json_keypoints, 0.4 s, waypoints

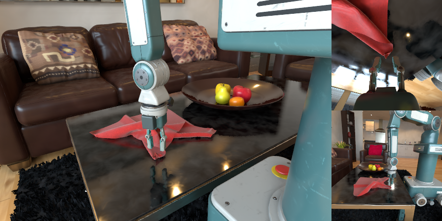R 373 138 493, 0 1 -100, -81 -59 0, 26. Base. Camera -49 347 790, 80 -46 -38, -52 -85 -5
{"arm": {"points": [372.5, 136.9, 612.8, 391.2, 151.1, 492.9, 354.3, 124.0, 492.7]}, "base": [0.0, 0.0, 0.000]}

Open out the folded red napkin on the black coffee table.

{"arm": {"points": [371.0, 139.9, 608.7, 393.7, 144.3, 488.8, 348.7, 136.2, 488.7]}, "base": [-0.1, 0.0, 0.000]}
